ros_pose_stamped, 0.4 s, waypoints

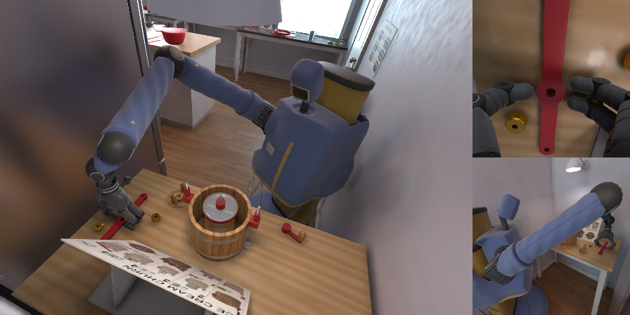R 870 -7 4, 0 0 -100, -62 78 -1, 48, tips 0 -36 158, 15 35 160, -15 34 160. Base. Camera 810 577 738, -44 -62 -65, -85 52 8
pose: {position: {x: 0.8698, y: -0.0068, z: 0.0036}, orientation: {x: -0.330, y: 0.944, z: -0.003, w: 0.001}}
gripper: {position: 0.0476}
thumb: {thumb_x: 0.0000, thumb_y: -0.0357, thumb_z: 0.1582}
index: {index_x: 0.0152, index_y: 0.0347, index_z: 0.1602}
middle: {middle_x: -0.0152, middle_y: 0.0341, middle_z: 0.1600}
base: {forward: 0.0000, left: 0.0000, turn_left: 0.000}

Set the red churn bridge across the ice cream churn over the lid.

pose: {position: {x: 0.8697, y: -0.0068, z: 0.0037}, orientation: {x: -0.330, y: 0.944, z: -0.003, w: 0.001}}
gripper: {position: 0.0361}
thumb: {thumb_x: 0.0000, thumb_y: -0.0298, thumb_z: 0.1582}
index: {index_x: 0.0152, index_y: 0.0276, index_z: 0.1601}
middle: {middle_x: -0.0152, middle_y: 0.0270, middle_z: 0.1599}
